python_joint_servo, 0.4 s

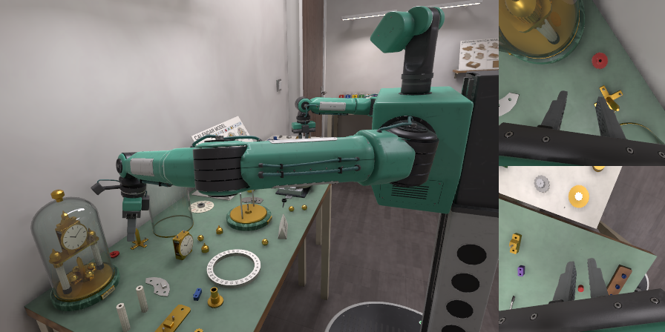R joints 60 77 -56 109 -95 96 -91, 499 -473 954, 0 0 -100, -86 -50 0, 18. L joints 97 41 -109 63 -91 75 -114, 768 426 931, 15 17 -97, 69 -72 -2, 42. Torso joints 606. Base. Camera 108 936 1383, 42 -84 -34, -90 -43 -7
right.servo_j([1.045, 1.351, -0.974, 1.906, -1.653, 1.681, -1.582])
right.gripper.move(0.018)
left.servo_j([1.694, 0.712, -1.904, 1.093, -1.588, 1.311, -1.986])
left.gripper.move(0.042)
torso.move(0.606)
base.move(0.000, 0.000, 0.000)

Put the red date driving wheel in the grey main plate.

right.servo_j([1.045, 1.353, -0.973, 1.909, -1.652, 1.680, -1.581])
left.servo_j([1.558, 0.507, -1.855, 0.622, -1.536, 1.241, -2.252])
